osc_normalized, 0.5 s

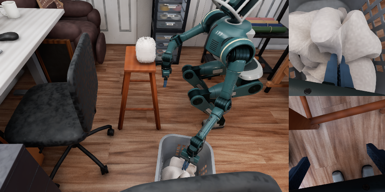R 415 35 443, 0 0 -100, 0 -100 0, 110. L 312 606 182, 27 38 -88, 83 -56 1, 2. Camera 614 1120 1342, -3 -71 -70, -100 2 3

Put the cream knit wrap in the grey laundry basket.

[0.000, 0.000, 0.000, 0.000, 0.000, 0.000, -1.00, 0.000, -0.016, -0.075, 0.000, 0.000, 0.000, 1.00]
